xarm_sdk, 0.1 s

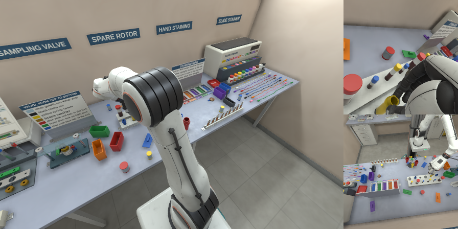R 671 3 115, 0 0 -100, 49 -87 0, 20, tips 31 51 177, 31 90 177, 6 95 178, -14 57 94, -31 55 84. Base. Head -32 45. Camera 12 114 702, 60 -37 -70, -52 -85 0
arm.set_servo_cartesian([671.1, 2.9, 114.8, 179.9, 0.0, 29.6])
arm.set_gripper_position(124)
arm.move_thumb(31.3, 51.1, 177.3)
arm.move_index(31.4, 89.6, 177.4)
arm.move_middle(5.6, 94.8, 177.9)
arm.move_ring(-13.9, 57.3, 93.7)
arm.move_little(-30.6, 55.2, 84.4)
base.move(0.0, 0.0, 0.0)
head.move(-31.6, 44.8)

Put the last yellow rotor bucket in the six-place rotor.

arm.set_servo_cartesian([653.5, 11.3, 151.8, 180.0, 0.0, 28.1])
arm.set_gripper_position(33)
arm.move_thumb(32.0, 61.4, 174.6)
arm.move_index(30.6, 83.0, 175.1)
arm.move_middle(5.6, 94.7, 177.9)
arm.move_ring(-13.9, 57.4, 93.8)
arm.move_little(-30.1, 55.7, 84.0)
base.move(-0.1, -0.1, 0.0)
